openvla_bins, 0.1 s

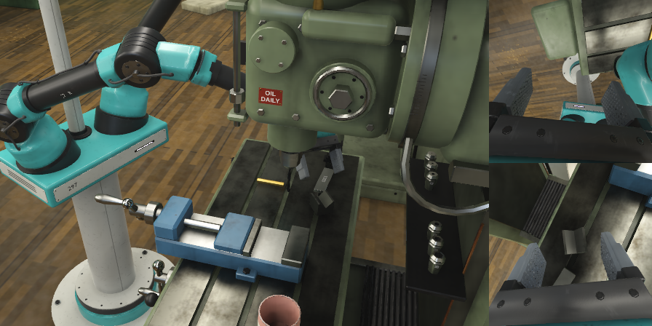R 176 17 1092, 21 96 -17, -96 16 -24, 75. L 167 -262 1239, 0 82 57, -61 45 -65, 94. Camera 726, 0 -82 -57

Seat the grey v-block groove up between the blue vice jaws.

129 132 128 128 128 128 203 128 128 128 128 128 128 255
